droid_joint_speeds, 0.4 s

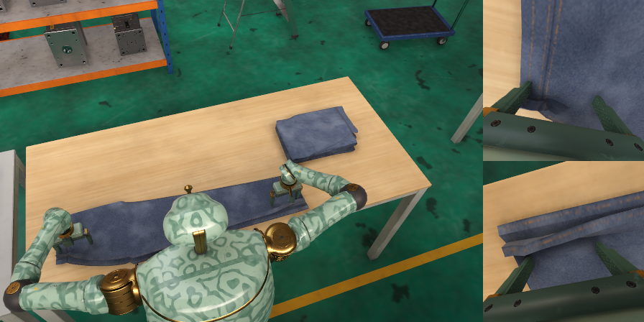R joints 111 81 -125 111 -120 80 -171, 398 -434 20, 1 -1 -100, 0 100 -1, 108. L joints 64 72 -67 99 107 -97 56, 454 438 24, 1 2 -100, 1 -100 -2, 108. Torso joints 284. Base. Camera -382 64 1437, 58 -22 -79, -32 -95 2

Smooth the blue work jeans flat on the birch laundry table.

[0.00, 0.24, 0.01, 0.25, -0.17, 0.09, 0.01, 0.02, -0.09, 0.21, -0.01, 0.28, -0.03, 0.12, 0.05, 0.02, 0.000, 0.000, 0.000, 0.000]
